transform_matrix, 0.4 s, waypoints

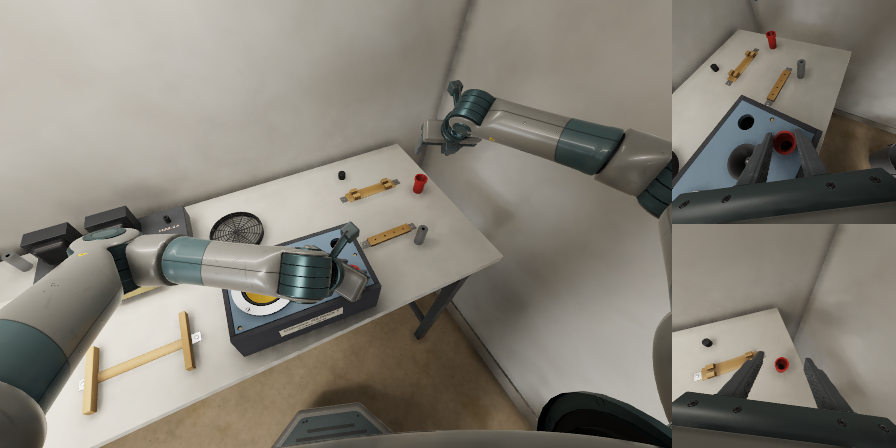R 779 -362 195, 59 -10 -80, -17 -98 0, 74. L 458 -85 130, 45 -37 -81, -64 -77 0, 39. Base. Camera 132 -11 723, 61 -7 -79, -11 -99 0
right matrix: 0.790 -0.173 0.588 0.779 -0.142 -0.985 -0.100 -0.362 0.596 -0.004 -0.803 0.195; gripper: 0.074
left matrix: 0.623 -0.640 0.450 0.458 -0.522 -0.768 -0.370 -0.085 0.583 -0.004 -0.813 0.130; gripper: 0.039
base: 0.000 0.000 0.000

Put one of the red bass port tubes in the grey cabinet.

right matrix: 0.790 -0.174 0.588 0.778 -0.142 -0.985 -0.100 -0.362 0.597 -0.004 -0.803 0.195
left matrix: 0.623 -0.641 0.448 0.459 -0.523 -0.767 -0.371 -0.085 0.581 -0.003 -0.814 0.132; gripper: 0.056
